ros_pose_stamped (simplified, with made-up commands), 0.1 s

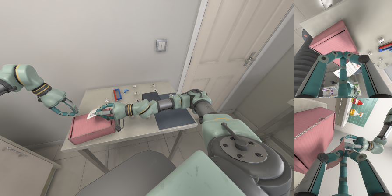R 506 -7 1013, 53 84 -13, 26 -1 97, 0, tips 0 -8 146, 5 3 146, -5 4 146. L 597 105 998, -14 -31 -94, 98 -19 -8, 3, tips 0 9 147, 8 -4 147, -8 -5 147. Base. Camera 98 -45 1405, 63 -40 -67, -53 -85 0
right_pose: {position: {x: 0.5058, y: -0.0070, z: 1.0125}, orientation: {x: 0.288, y: 0.696, z: 0.649, w: 0.109}}
right_gripper: {position: 0.0000}
right_thumb: {thumb_x: 0.0000, thumb_y: -0.0075, thumb_z: 0.1462}
right_index: {index_x: 0.0055, index_y: 0.0032, index_z: 0.1462}
right_middle: {middle_x: -0.0053, middle_y: 0.0039, middle_z: 0.1462}
left_pose: {position: {x: 0.5969, y: 0.1055, z: 0.9980}, orientation: {x: 0.754, y: 0.633, z: -0.158, w: 0.076}}
left_gripper: {position: 0.0030}
left_thumb: {thumb_x: 0.0000, thumb_y: 0.0094, thumb_z: 0.1469}
left_index: {index_x: 0.0083, index_y: -0.0045, index_z: 0.1468}
left_middle: {middle_x: -0.0084, middle_y: -0.0046, middle_z: 0.1469}
base: {forward: 0.0000, left: 0.0000, turn_left: 0.000}

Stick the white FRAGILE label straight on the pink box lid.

right_pose: {position: {x: 0.5148, y: 0.0243, z: 1.0022}, orientation: {x: 0.324, y: 0.690, z: 0.644, w: 0.065}}
right_gripper: {position: 0.0108}
right_thumb: {thumb_x: 0.0000, thumb_y: 0.0080, thumb_z: 0.1371}
right_index: {index_x: -0.0137, index_y: -0.0079, index_z: 0.1320}
right_middle: {middle_x: 0.0137, middle_y: -0.0081, middle_z: 0.1322}
left_pose: {position: {x: 0.5969, y: 0.1060, z: 0.9981}, orientation: {x: 0.754, y: 0.633, z: -0.157, w: 0.076}}
left_gripper: {position: 0.0032}
left_thumb: {thumb_x: 0.0000, thumb_y: 0.0094, thumb_z: 0.1471}
left_index: {index_x: 0.0087, index_y: -0.0045, index_z: 0.1470}
left_middle: {middle_x: -0.0084, middle_y: -0.0044, middle_z: 0.1469}
